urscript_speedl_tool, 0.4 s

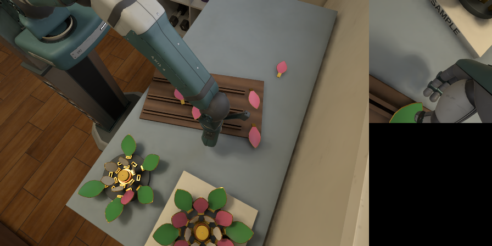R 82 641 239, 22 80 56, -28 60 -75, 28, tips 15 25 124, 21 68 126, 4 68 125. Base. Camera 710, -4 92 39, 100 4 0

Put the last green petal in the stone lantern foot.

speedl(in_tool([-0.005, 0.012, 0.075, 0.00, -0.01, -0.02]), a=5)
rq_move(180)
set_thumb([0.000, 0.000, 0.000])
set_index([0.000, 0.000, 0.000])
set_middle([0.000, 0.000, 0.000])
set_base([0.000, 0.000, 0.000])
